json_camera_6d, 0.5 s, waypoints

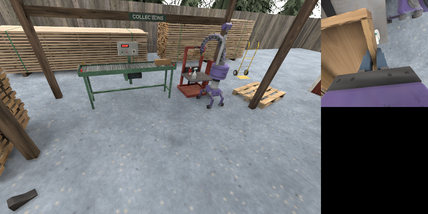R 891 -1158 2950, -6 79 61, 34 59 -73, 17. Base. Camera 1291, 6 -81 -58
{"arm": {"position": [0.891, -1.158, 2.950], "rotation": [0.940, -0.161, 0.300, 0.336, 0.591, -0.734], "gripper": 0.017}, "base": [0.000, 0.000, 0.000]}

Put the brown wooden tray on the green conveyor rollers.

{"arm": {"position": [0.891, -1.160, 2.950], "rotation": [0.939, -0.152, 0.307, 0.333, 0.615, -0.714], "gripper": 0.000}, "base": [-0.015, 0.055, 0.002]}
